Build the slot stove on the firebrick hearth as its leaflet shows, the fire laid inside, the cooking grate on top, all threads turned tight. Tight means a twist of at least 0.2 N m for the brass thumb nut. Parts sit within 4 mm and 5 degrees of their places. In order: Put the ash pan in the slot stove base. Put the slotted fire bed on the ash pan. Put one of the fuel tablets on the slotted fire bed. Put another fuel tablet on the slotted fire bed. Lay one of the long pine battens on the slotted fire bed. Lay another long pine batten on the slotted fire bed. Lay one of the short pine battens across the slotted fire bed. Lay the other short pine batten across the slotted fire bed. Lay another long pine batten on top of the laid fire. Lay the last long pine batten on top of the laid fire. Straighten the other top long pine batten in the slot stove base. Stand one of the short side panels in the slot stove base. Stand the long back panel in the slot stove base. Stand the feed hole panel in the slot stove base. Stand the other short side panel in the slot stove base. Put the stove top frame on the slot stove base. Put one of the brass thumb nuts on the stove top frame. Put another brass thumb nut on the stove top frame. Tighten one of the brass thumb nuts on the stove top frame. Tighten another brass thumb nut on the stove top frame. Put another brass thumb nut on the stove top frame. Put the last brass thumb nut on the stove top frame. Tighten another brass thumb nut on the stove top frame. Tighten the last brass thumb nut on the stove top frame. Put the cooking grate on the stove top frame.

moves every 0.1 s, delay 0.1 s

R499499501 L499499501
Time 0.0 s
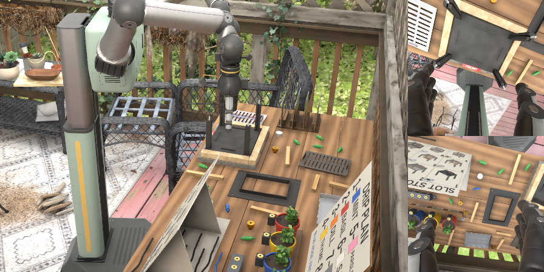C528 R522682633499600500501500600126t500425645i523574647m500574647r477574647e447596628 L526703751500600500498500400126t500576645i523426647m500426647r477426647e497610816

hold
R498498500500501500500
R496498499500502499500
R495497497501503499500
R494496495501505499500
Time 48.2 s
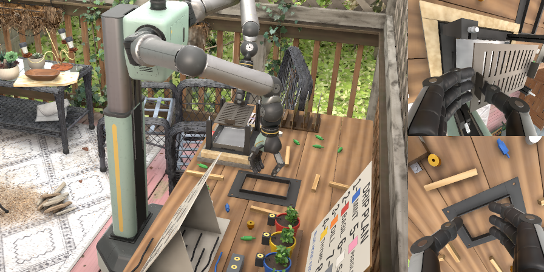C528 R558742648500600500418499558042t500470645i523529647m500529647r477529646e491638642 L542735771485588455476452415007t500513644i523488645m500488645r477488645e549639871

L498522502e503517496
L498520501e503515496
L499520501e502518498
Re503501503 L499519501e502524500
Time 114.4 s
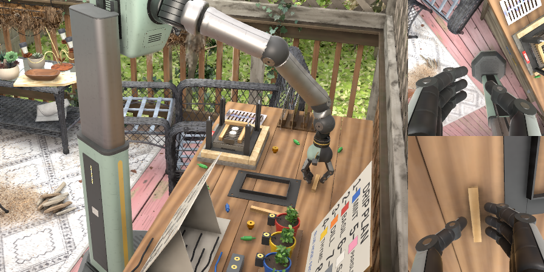C528 R610768675499600500406499534026t500478645i523520647m500521646r477520647e558640668 L468670822500600500558500418028t500524645i523478647m500478647r477478647e406572853

R498505499t500505500i500495500m500496500r500495500
Rt500505500i500495500m500496500r500495500
Rt500504500m500496500
Rt500501500i500499500m500499500r500499500
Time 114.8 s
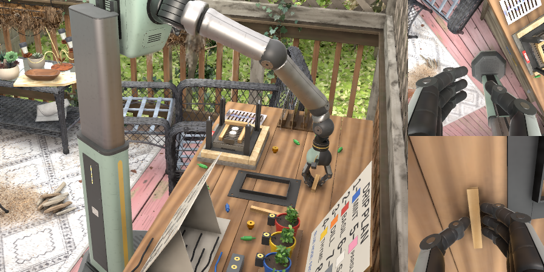C528 R610770675500600501406500534016t500483645i523515647m500516646r477515647e557641669 L468670822500600500558500418028t500524645i523478647m500478647r477478647e406572853

Rt500508497i500496499m500497499r500496499
Rt500515494i500493497m500494498r500493497
Rt500516493i500491497m500493498r500491497
Rt500514494
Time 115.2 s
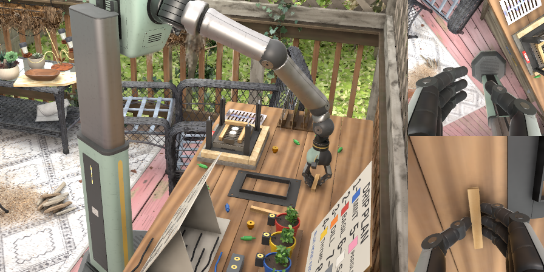C528 R610770675500600501406500534012t500486644i523514647m500515646r477514646e557641669 L468670822500600500558500418028t500524645i523478647m500478647r477478647e406572853

Rt500512495
Rt500511495i500492497m500495498r500492497
Rt500510496r500493497
R499498501i500493498m500496499r500493498
Rt500509497r500494498
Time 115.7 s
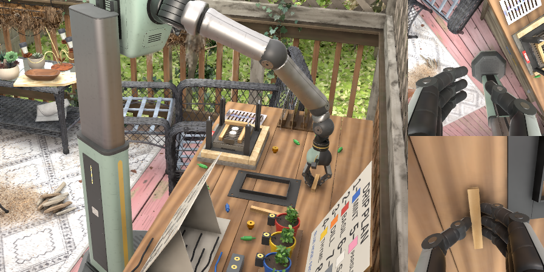C528 R610770675500600500406500534012t500485644i523514647m500514646r477514646e557641669 L468670822500600500558500418028t500524645i523478647m500478647r477478647e406572853

R499498500
hold
Rt500509497i500494498m500497499
R499489500t500508497i500495498r500495498
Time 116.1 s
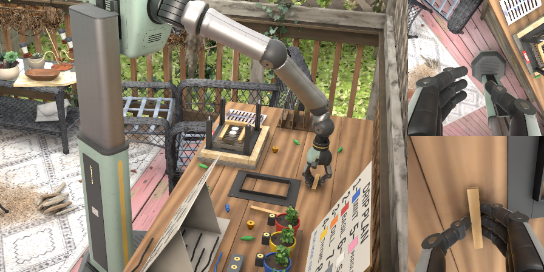C528 R610770675500600501406500534012t500485645i523514647m500514646r477514647e557641669 L468670822500600500558500418028t500524645i523478647m500478647r477478647e406572853

R498473500t500507497
R495460504500498500500m500498499
R490452510500494500500i500496498
R483454521500488500500
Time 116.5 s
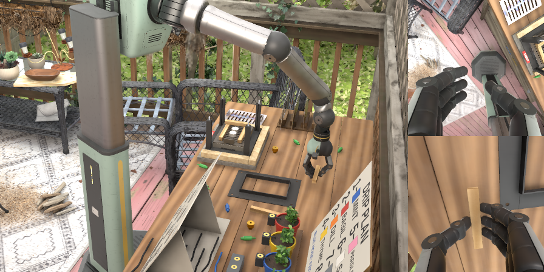C528 R609758676500600501405500531012t500485645i523514647m500514646r477514646e558633662 L468670822500600500558500418028t500524645i523478647m500478647r477478647e406572853

R474465532500482501500
R469473540500477501500t500509497i500494498m500497499
R468478542500476500500i500493498m500496499r500494498e502488500
R467479542500476500500t500510496e504489505
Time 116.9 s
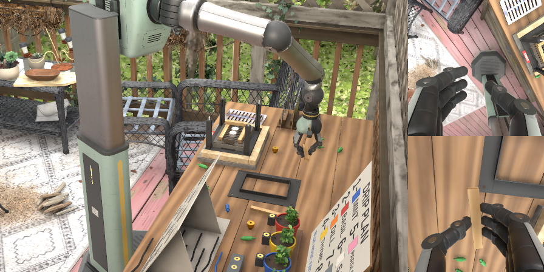C528 R597743693500600501400500499012t500485645i523514646m500515646r477514646e557620653 L468670822500600500558500418028t500524645i523478647m500478647r477478647e406572853

R465479541500476500500e505490508
R462479538499476501500t500509497i500494498
R460478535500475501500
R458478533500475500500
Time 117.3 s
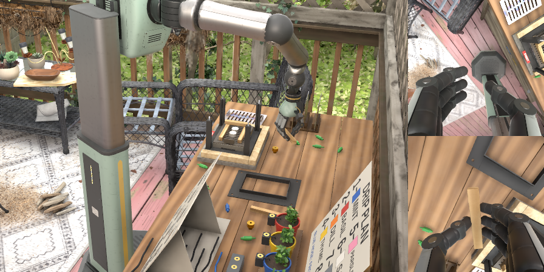C528 R583735708500600500405500468012t500485645i523514647m500514646r477514646e558617655 L468670822500600500558500418028t500524645i523478647m500478647r477478647e406572853

R456479531500476500500
R454479528500476500500t500507497i500495498m500497499r500495498
R452478525500475500500
R451479521500475500500m500498499e506492517
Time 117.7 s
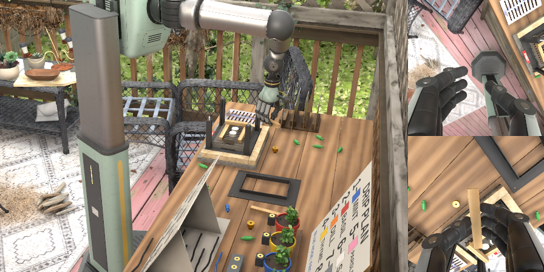C528 R562724722500600500427500432012t500485645i523514647m500514646r477514646e560614659 L468670822500600500558500418028t500524645i523478647m500478647r477478647e406572853

R450480519500476501500e507491521
R449483518500476501500m500497499
R448489518500476500500t500508497
R455506515500479500500t500509497i500494498
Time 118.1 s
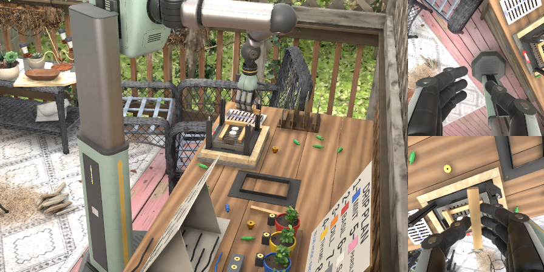C528 R543718729500600501453500412012t500485645i523514646m500514646r477514646e562611666 L468670822500600500558500418028t500524645i523478647m500478647r477478647e406572853

R465528512500484501500
R479543507500491501500e503523531
R492546502500496500500
R498539499
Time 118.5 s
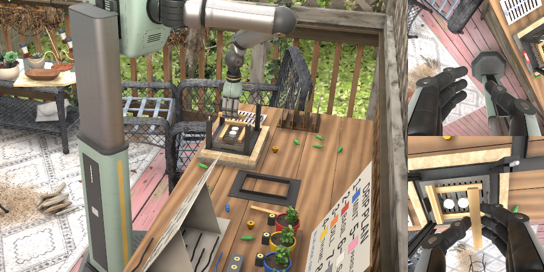C528 R530731734500600500471500404012t500485645i523514646m500514646r477514646e565618681 L468670822500600500558500418028t500524645i523478647m500478647r477478647e406572853

R499528498
R499516499
R499506500t500508497i500495498
hold
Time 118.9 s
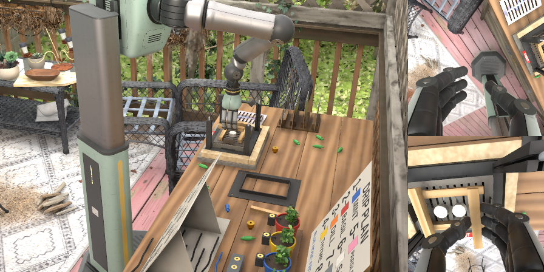C528 R530742733500600500472500404012t500485645i523514646m500514646r477514646e564625684 L468670822500600500558500418028t500524645i523478647m500478647r477478647e406572853

hold
hold
R500509499
R501518499
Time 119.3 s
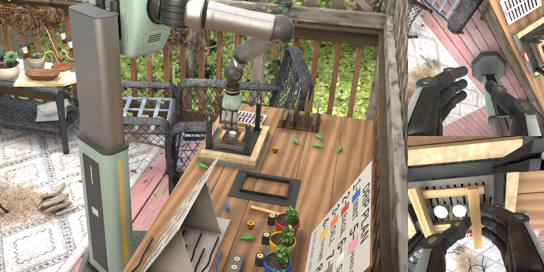C528 R531743734500600500472500404012t500485645i523514646m500514646r477514646e564626684 L468670822500600500558500418028t500524645i523478647m500478647r477478647e406572853

R501518499e497515499
R500512499t500506498i500496499m500498499r500496499e497514495
R499506499500501500500t500502500i500499500m500499500r500499500
R499502499t500499500i500501500m500501500r500501500
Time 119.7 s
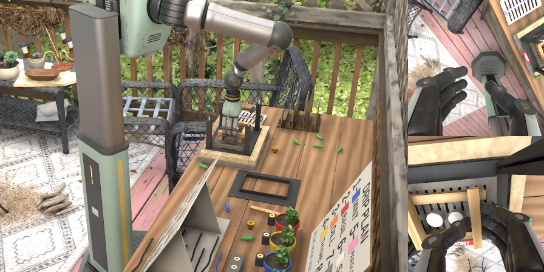C528 R531750733499600500471500404013t500484645i523514647m500515646r477515647e563631684 L468670822500600500558500418028t500524645i523478647m500478647r477478647e406572853

hold
Rt500499500i500501500m500501500r500501500
Ri500501500m500501500r500501500
Rt500497500i500503500m500503500r500503500
Rt500496500i500504500m500504500r500504500
Rm500503500
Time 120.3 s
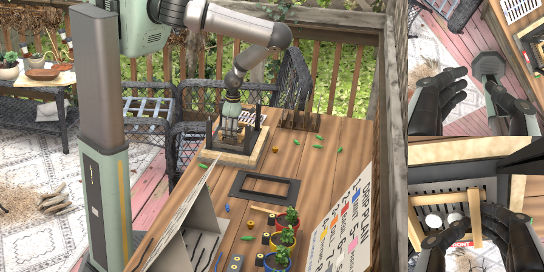C528 R531750733499600500471500404018t500482645i523517647m500517646r477517647e563632684 L468670822500600500558500418028t500524645i523478647m500478647r477478647e406572853

R499500500
hold
R499500499t500499500
hold
Rt500498500
hold
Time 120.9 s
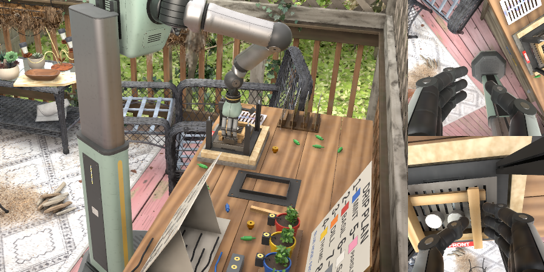C528 R531750733500600500471500404023t500479645i523520647m500519646r477520647e563632683 L468670822500600500558500418028t500524645i523478647m500478647r477478647e406572853

hold
hold
R500492500
R500479500t500499500
R499466500
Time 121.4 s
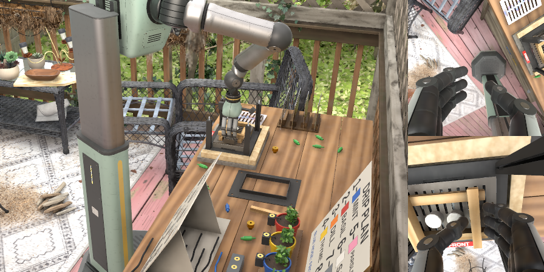C528 R531749733499600500471500404024t500478645i523520647m500519646r477520647e563631683 L468670822500600500558500418028t500524645i523478647m500478647r477478647e406572853

R499456499
R499451499t500498500i500502500m500503501r500502500
R499449500e503472492
R499454499t500499500i500502500m500502500r500502500e501475495
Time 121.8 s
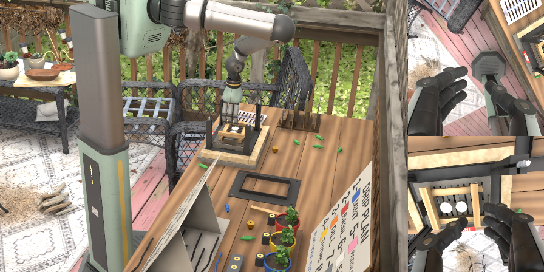C528 R531728733500600501471500404026t500477645i523520647m500520647r477520647e564619677 L468670822500600500558500418028t500524645i523478647m500478647r477478647e406572853

R499459500e501477496
R499467500
R499476500
R499486499
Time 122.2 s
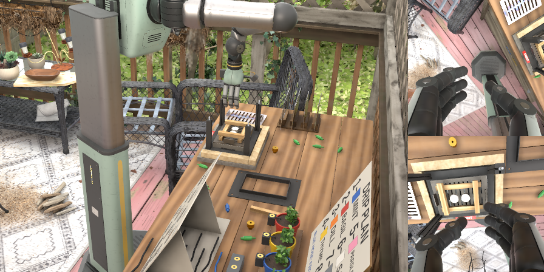C528 R531714733500600500471500404028t500476645i523522647m500522646r477522647e564612675 L468670822500600500558500418028t500524645i523478647m500478647r477478647e406572853

R499494499
hold
R499499500
hold
B500500498
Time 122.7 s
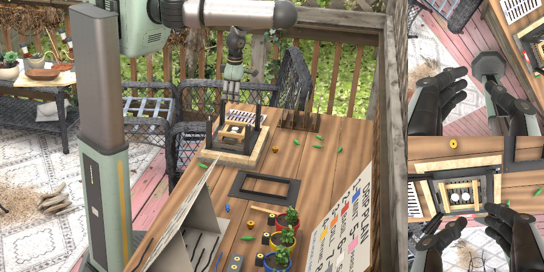C528 R531710733499600500471500404028t500476645i523522647m500522646r477522647e564610675 L468670822500600500558500418028t500524645i523478647m500478647r477478647e406572853

B498498492
B496496482
B495495473
B493493463
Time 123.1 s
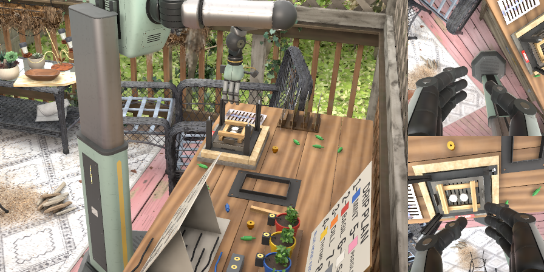C528 R531710728499600500468499405028t500476645i523522647m500522646r477522647e561610666 L471670820500600500555500416028t500524645i523478647m500478647r477478647e412572852

B491491455
B490490448
B488489441
B487488434
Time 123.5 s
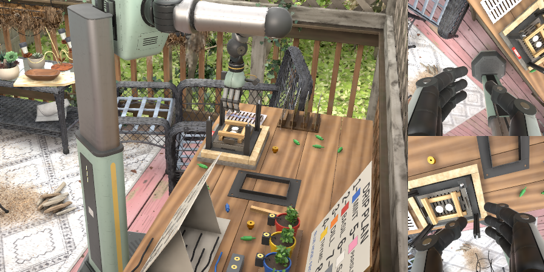C528 R531710711499600500457500410028t500476645i523522647m500522646r477522647e555610648 L483670808500600500544500410028t500524645i523478647m500478647r477478647e426572849

B486487429
B485486426
B484486422
B484486419
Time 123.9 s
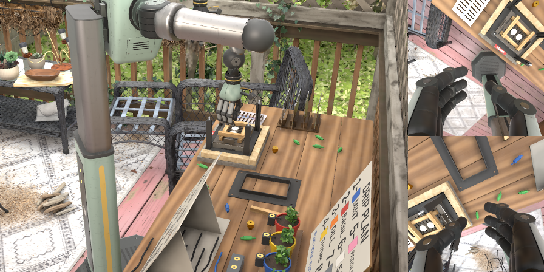C528 R524710676499600500436500423028t500476645i523522647m500522646r477522647e529610605 L500670783500600500522500402028t500524645i523478647m500478647r477478647e459572833

B484485418
B483485418
B483485419
B485486424
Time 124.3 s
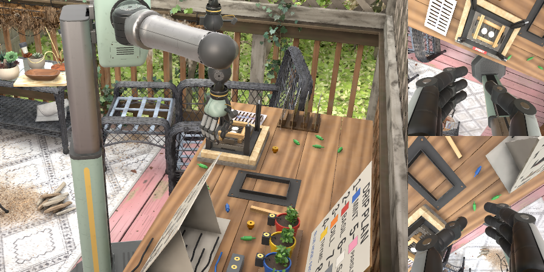C528 R511710647499600500421500438028t500476645i523522647m500522646r477522647e504610581 L511670756500600500500500400028t500524645i523478647m500478647r477478647e479572818

B486486426
B486487430
B487489437
B489490442
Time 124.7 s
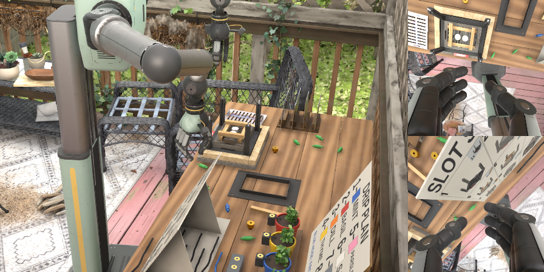C528 R492710621500600501410500457028t500476645i523522647m500522646r477522647e470610558 L516670727500600501478500402028t500524645i523478647m500478647r477478647e498572795

B490491450
B492492459
B493493467
B496495476
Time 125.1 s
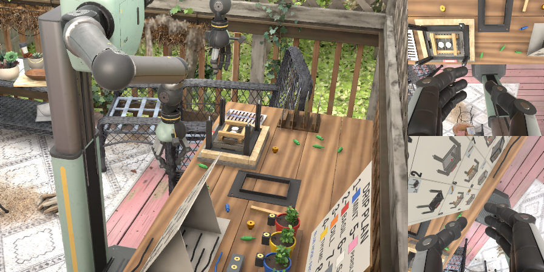C528 R474710605500600501404500473028t500476645i523522647m500522646r477522647e440610546 L515670706500600501462500407028t500524645i523478647m500478647r477478647e509572774

B497497485
B499499493
B501499494
B503498487
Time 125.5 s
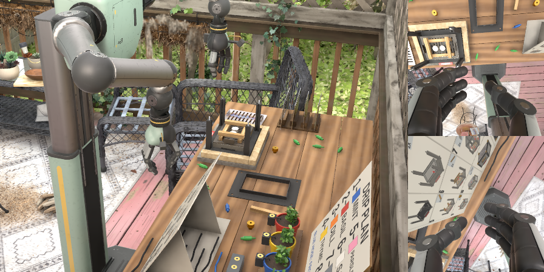C528 R469710602500600501403500477028t500476645i523522647m500522646r477522647e435610544 L514670701500600501458501409028t500524645i523478647m500478647r477478647e510572770

B505496477
B507493467
B508491458
B509490451
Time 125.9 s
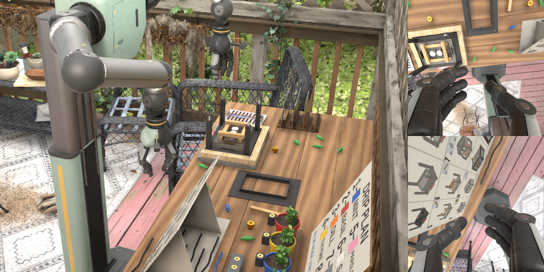C528 R464710595500600500401500485028t500476645i523522647m500522646r477522647e423610539 L517670690500600500451500413028t500524645i523478647m500478647r477478647e520572756

B511489443
B512487436
B512486432
B513485427
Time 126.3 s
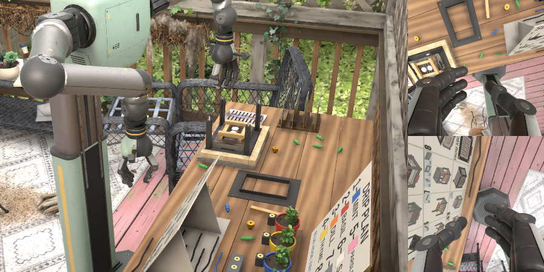C528 R449710579500600501400500503028t500476645i523522647m500522646r477522647e398610531 L518670664500600500436500423028t500524645i523478647m500478647r477478647e533572727

B515484421
B515484419
B515484419
B515483417
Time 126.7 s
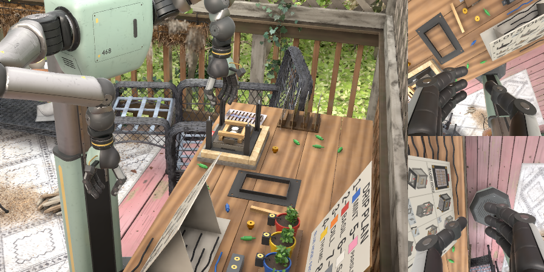C528 R430710565500600501403500523028t500476645i523522647m500522646r477522647e373610529 L514670634500600500422500437028t500524645i523478647m500478647r477478647e541572697

B515483420
B514484422
B514485425
B513486430
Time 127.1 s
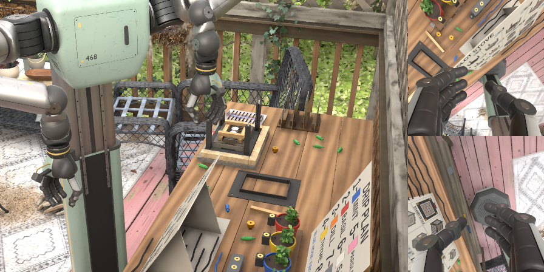C528 R399710553500600501413500548028t500476645i523522647m500522646r477522647e331610535 L499670596500600500408500461028t500524645i523478647m500478647r477478647e542572645

B512487436
B511488442
B510490448
B508491456
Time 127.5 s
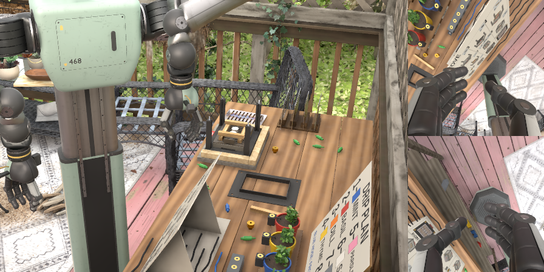C528 R377710550500600501423500564028t500476645i523522647m500522646r477522647e308610544 L483670573500600500402500479028t500524645i523478647m500478647r477478647e535572615

B506493465
R501499502 B505495474
B503497483
hold
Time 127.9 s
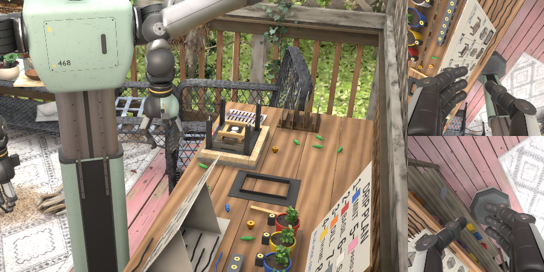C528 R366710550500600501429500571028t500476645i523522647m500522646r477522647e299610549 L474670563500600500401501488028t500524645i523478647m500478647r477478647e531572603

hold
hold
hold
hold
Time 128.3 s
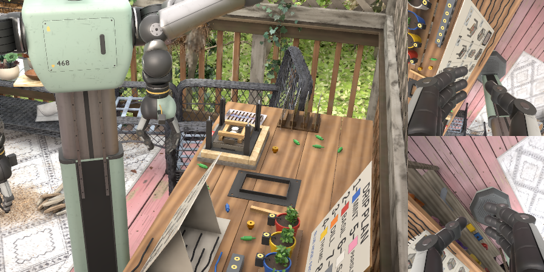C528 R365710550500600501430500572028t500476645i523522647m500522646r477522647e298610550 L473670563500600500401500489028t500524645i523478647m500478647r477478647e530572601

hold
hold
hold
hold
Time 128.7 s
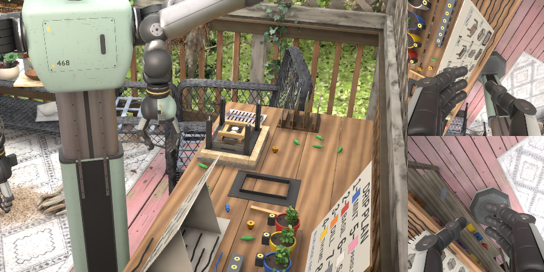C528 R364710550500600501430500572028t500476645i523522647m500522646r477522647e298610550 L473670562500600500401500489028t500524645i523478647m500478647r477478647e530572601

L514507503500497500500
L529515505500494500500
L540521507500491500500
L546524507499490500500
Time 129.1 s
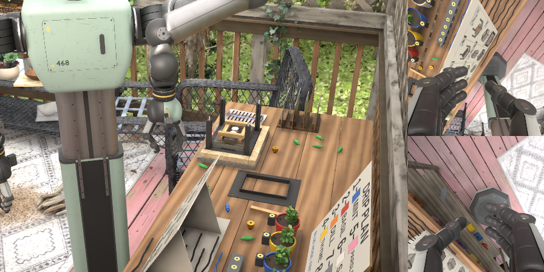C528 R364710550500600501430500572028t500476645i523522647m500522646r477522647e298610550 L478673563500600501401500485028t500524645i523478647m500478647r477478647e534576604

L548525507499490500500e523522528
L547525508500490500500e519521527
L547525507500489499500e518522527
L546525507499489499500e515521527
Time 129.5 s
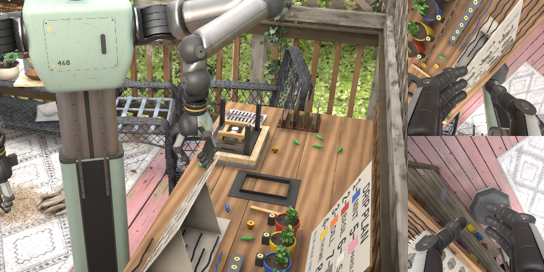C528 R365710550500600501430500572028t500476645i523522647m500522646r477522647e298610550 L502686566500600500405500468028t500524645i523478647m500478647r477478647e546588620

L546525507499490499500
L547526507500490499500e512526524
L547525507500489500500e509527521
L547525507499489500500e507524521
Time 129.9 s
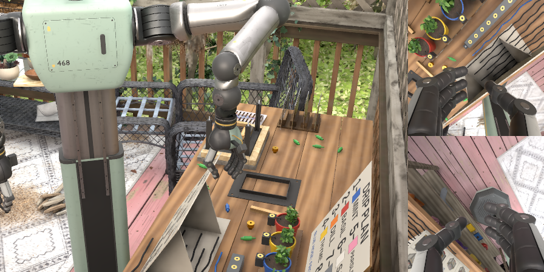C528 R365710550500600501430500572028t500476645i523522647m500522646r477522647e298610550 L522697569500600500412500453028t500524645i523478647m500478647r477478647e552599631

L546524506499490499500e505520517
L546525507499490499500e503519513
L547526507500489499500e503516510
L546524507500489499500e502514505
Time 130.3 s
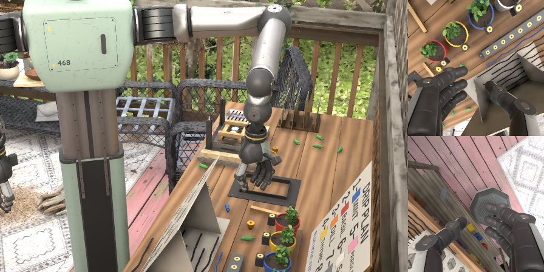C528 R365710550500600501430500572028t500476645i523522647m500522646r477522647e298610550 L543709572500600500420500440028t500524645i523478647m500478647r477478647e553607638

L547525506499489499500e502513502
L546525507499490500500
L545524506499490500500
L546525507500489499500
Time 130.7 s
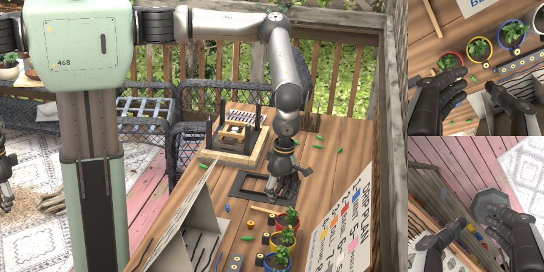C528 R365710550500600501430500572028t500476645i523522647m500522646r477522647e298610550 L564720574500600500431500428028t500524645i523478647m500478647r477478647e553612637

L545525506500490499500
L545525506499490499500
L545524506499489499500
L545524507499490499500
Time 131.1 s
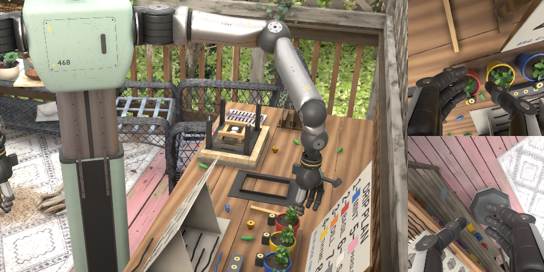C528 R365710550500600501430500572028t500476645i523522647m500522646r477522647e298610550 L584732577500600500443500418028t500524645i523478647m500478647r477478647e552618629

L542523507500491499500
L536519506500491499500
L526514504499493499500
L517508503499496499500
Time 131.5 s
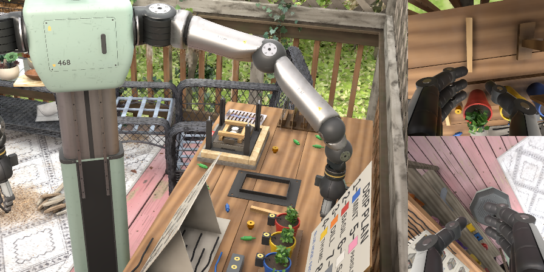C528 R365710550500600501430500572028t500476645i523522647m500522646r477522647e298610550 L602741579500600500455500411028t500524645i523478647m500478647r477478647e546630616

L509503502
hold
hold
hold
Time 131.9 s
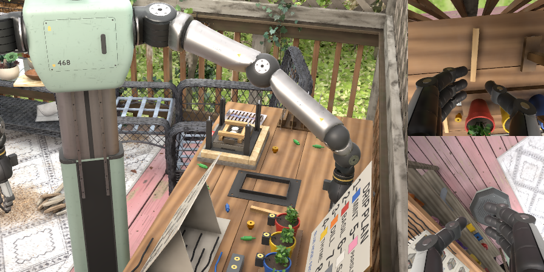C528 R365710550500600501430500572028t500476645i523522647m500522646r477522647e298610550 L606743580501600500457500410028t500524645i523478647m500478647r477478647e544634613

hold
hold
L498498501
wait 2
R499500501
R499505501e501506499 L498503501e498509496
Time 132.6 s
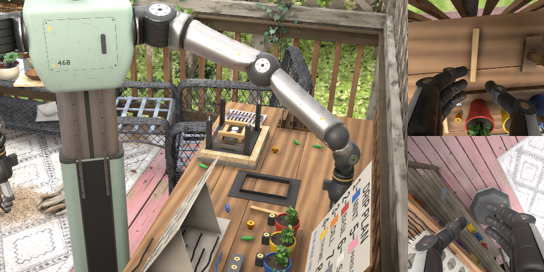C528 R365710550500600501430500572028t500476645i523522647m500522646r477522647e298610550 L606743580501600500457500410028t500524645i523478647m500478647r477478647e544634613

R499513501e501514499 L498512501e498517496
R498520500e501520499 L498519501e497523496
R499522500e501521499 L498520501e496525495
R499519501e501519499 L498518501e497522496
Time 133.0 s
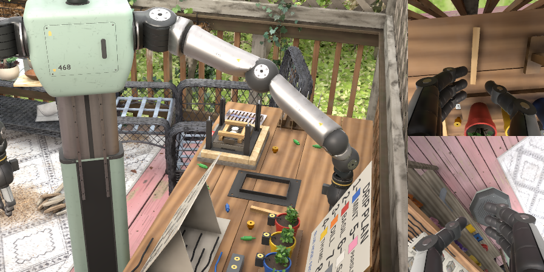C528 R365715550500600501430500572028t500476645i523522647m500522646r477522647e298616550 L605748580501600500457500410028t500524645i523478647m500478647r477478647e544639612

R499513501e500515500 L498512501e501515499
Le503506501
hold
hold
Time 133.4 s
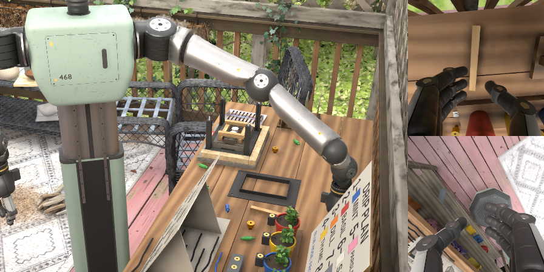C528 R365721550500600501430500572028t500476645i523522647m500522646r477522647e298622550 L605754580501600500457500410028t500524645i523478647m500478647r477478647e544645613

hold
hold
L492513505501499500500
L487526510
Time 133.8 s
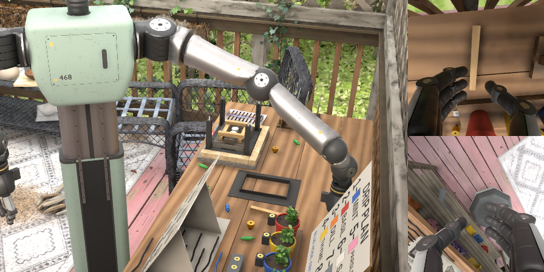C528 R365721550500600501430500572028t500476645i523522647m500522646r477522647e298622550 L605755580501600500457500409028t500524645i523478647m500478647r477478647e544646613

L487529511500500501500
L490526509t500498500i500502500m500502500r500502500
L493521504t500495500i500505500m500506500r500505500
L496516501i500506500
